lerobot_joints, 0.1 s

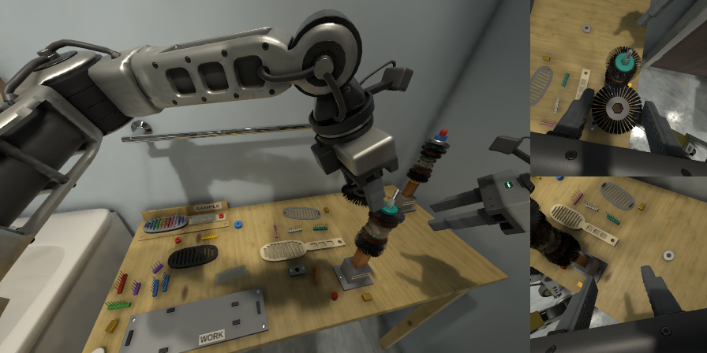R joints 109 77 -108 106 -62 60 -41, 452 -271 968, 27 55 -79, 90 -45 0, 53. L joints 107 18 -82 106 -83 70 23, 383 -86 1059, 19 -46 -87, -93 -37 0, 57. Torso joints 356. Base. Camera 126 18 1246, 80 17 -58, 21 -98 0
{"right_j1.pos": 109.1, "right_j2.pos": 76.5, "right_j3.pos": -107.6, "right_j4.pos": 106.3, "right_j5.pos": -61.8, "right_j6.pos": 59.7, "right_j7.pos": -40.9, "right_grip.pos": 48, "left_j1.pos": 106.7, "left_j2.pos": 17.7, "left_j3.pos": -82.2, "left_j4.pos": 105.5, "left_j5.pos": -82.7, "left_j6.pos": 70.2, "left_j7.pos": 23.3, "left_grip.pos": 52, "t1.pos": 355.9, "forward.pos": 0.0, "left.pos": 0.0, "turn_left.pos": 0.0}

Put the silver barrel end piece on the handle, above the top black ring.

{"right_j1.pos": 105.5, "right_j2.pos": 70.9, "right_j3.pos": -110.3, "right_j4.pos": 97.3, "right_j5.pos": -61.1, "right_j6.pos": 56.8, "right_j7.pos": -46.0, "right_grip.pos": 48, "left_j1.pos": 108.1, "left_j2.pos": 14.0, "left_j3.pos": -80.8, "left_j4.pos": 99.6, "left_j5.pos": -80.4, "left_j6.pos": 71.9, "left_j7.pos": 20.3, "left_grip.pos": 48, "t1.pos": 355.5, "forward.pos": 0.0, "left.pos": 0.0, "turn_left.pos": 0.0}
